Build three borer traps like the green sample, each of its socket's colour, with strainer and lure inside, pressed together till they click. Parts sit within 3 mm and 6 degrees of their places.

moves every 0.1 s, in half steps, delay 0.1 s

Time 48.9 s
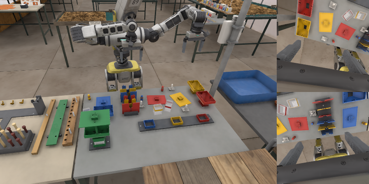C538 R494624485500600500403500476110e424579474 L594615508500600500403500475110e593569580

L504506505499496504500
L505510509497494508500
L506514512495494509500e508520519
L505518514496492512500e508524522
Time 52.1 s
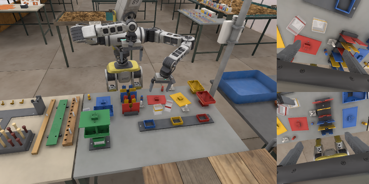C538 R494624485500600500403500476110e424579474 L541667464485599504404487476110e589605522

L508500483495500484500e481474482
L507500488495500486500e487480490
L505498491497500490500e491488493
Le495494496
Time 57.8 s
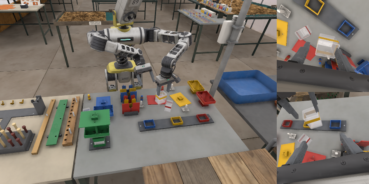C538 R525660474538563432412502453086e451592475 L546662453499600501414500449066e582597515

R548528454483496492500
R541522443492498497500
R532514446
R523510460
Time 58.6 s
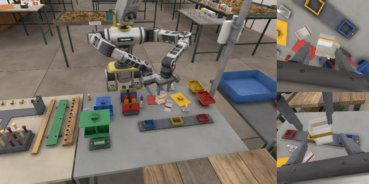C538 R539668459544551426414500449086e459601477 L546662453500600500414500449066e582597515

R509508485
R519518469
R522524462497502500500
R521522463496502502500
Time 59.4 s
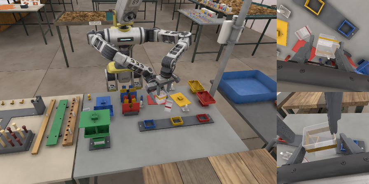C538 R545674449543550424414498450086e462607478 L546662453500600500414500449066e582597515

hold
hold
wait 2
R500500500500500500467
hold
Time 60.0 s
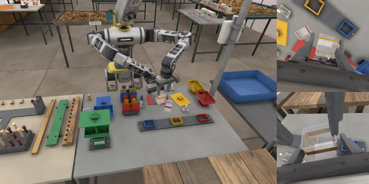C538 R546675448543550425414498450086e463608479 L546662453499600500414500449066e582597515

hold
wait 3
L500498500
L500492500
L500488500
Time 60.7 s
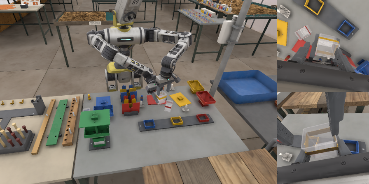C538 R546675448543550425414498450056e463608479 L546662453499600500414500449066e582597515

L500486500
L500484500
L500482500
L500482500
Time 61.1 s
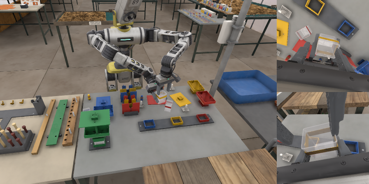C538 R546673448543549424414498450056e463607479 L546661453500600500414500449067e582596515

L498480499
L498478499
hold
hold
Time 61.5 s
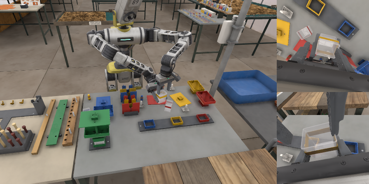C538 R546673448543549424414497450056e463607479 L547660453501600501414502449067e581596515

hold
L498482499504500508500
L498480499509500512500
L497480500512500514500
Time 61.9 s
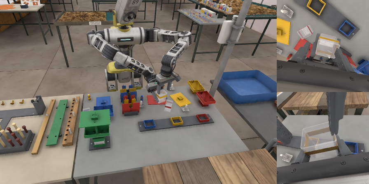C538 R546673448542549424414497450057e463607479 L547659453500600503414502449067e581596515

L496478499513502513500
L496478499515502514500
R498518499502500497505 L496478499513502515500
L494480501
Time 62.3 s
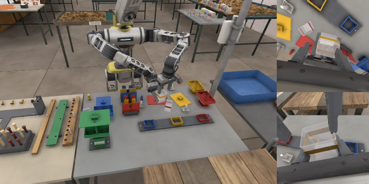C538 R546672448543549424414497450056e463606479 L547659453495599513414503449067e579597513

L494480501
hold
R499520502
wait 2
L496480499493500502500
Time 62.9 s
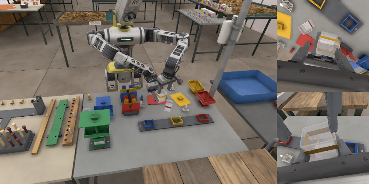C538 R546672448542548423413497450056e463607479 L547659453494599515414502449066e578598512

L496480499486500499500
L497480498481502498500
L498480496481502495500e517480521
L500480497479500494500e515476519
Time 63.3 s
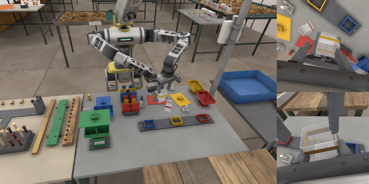C538 R546672447543547423414496450056e463607479 L546658454498600508414502449067e580597514

L499480494478500493500
L502482494476500494500
L503482492476500494500
hold
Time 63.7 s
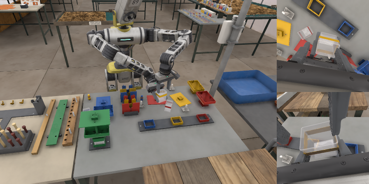C538 R546672447543546423414497450056e463607479 L546658454504600497414502450067e582594516

L501482493488498499500
hold
hold
R498520506510500500505 L503482492
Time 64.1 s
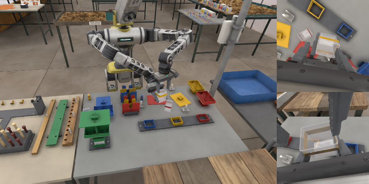C538 R546672447543547423414497450056e463607479 L546658454506600493414502449067e583593517

hold
R496520505507500501500
hold
hold
hold
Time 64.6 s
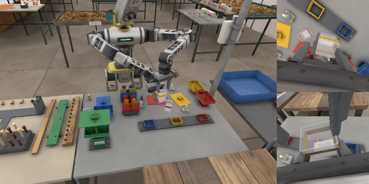C538 R546672447543547423414496450056e463607479 L546658454507600493414502449067e583593517

hold
L503482492499500507500
L502482494507500511500
R496518505 L501480493510498513500
L499480494513500515500
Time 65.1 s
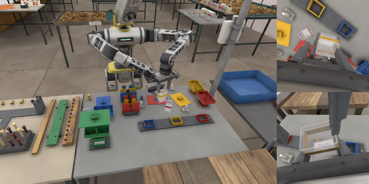C538 R546673447542550424414496450056e463607479 L547658454503600498414502449067e582594516

L498480496515500517500
L497480498516500515500
L497482500516500515500
L497482500515500517500
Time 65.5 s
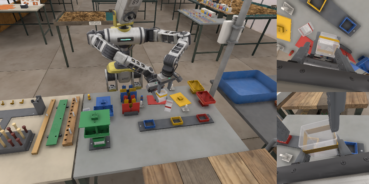C538 R546672448542549424414496450056e463606479 L547657453497599510414502449066e579596513

L497484500512500514500
hold
hold
hold
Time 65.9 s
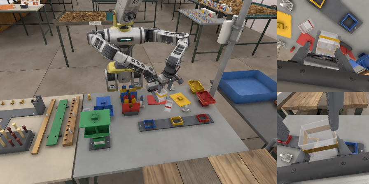C538 R546672447542549424414496450056e463606479 L547657453493598516414502449066e577597511

L497486500493500502500
L497486500482500497500
L499486502478500493500e523478526
L501486498476500492500e520478523
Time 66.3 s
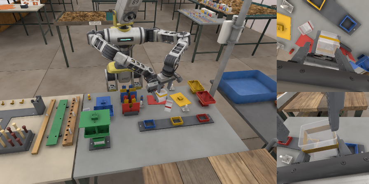C538 R546672447543546422413496450056e463607479 L546657454497600509414502449066e579596513

L501486496476500492500e518482522
L502504501480500490500e517488521
L502506501479500488500
L500504503480500490500
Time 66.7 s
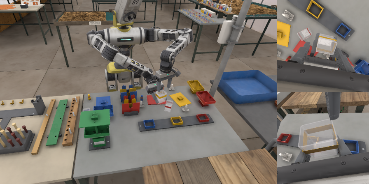C538 R546675448543550425414498450056e463608479 L546655453504600492414500449066e582592517

L500504503497500498500
L500502500512500507500
L498502499520500513500
L500502500520502513500
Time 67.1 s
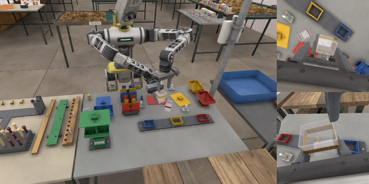C538 R546675448543550424414498450056e463608479 L546655453504600492414499449066e583592518

L500502500512502507500
L500500500
hold
hold
L494500498499500502510
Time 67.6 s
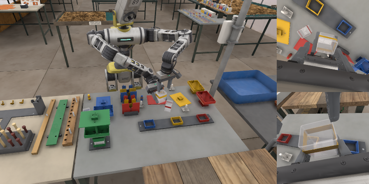C538 R546675448543550424414498450056e463608479 L546655453499600500414499450066e582593516

L488502496497500500500
L485504496
L488506496
L492512497
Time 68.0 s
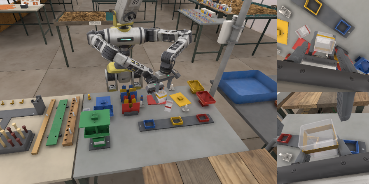C538 R546675448543550424414498450056e463608479 L544655453499600499414499450076e581594515

L497518498
L500524500
L500528500
L500528500
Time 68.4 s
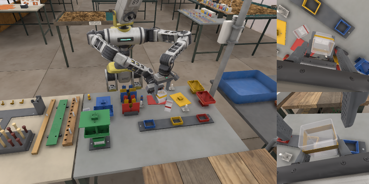C538 R546675448543550424414498450056e463608479 L543659452499600499414499450076e580595514

L500524500
L500512500
hold
hold
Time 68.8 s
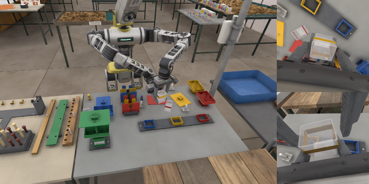C538 R546675448543550424414498450056e463608479 L543664452499600499414499450076e581598514

L500500500500500500478
hold
hold
L500500500500500500497
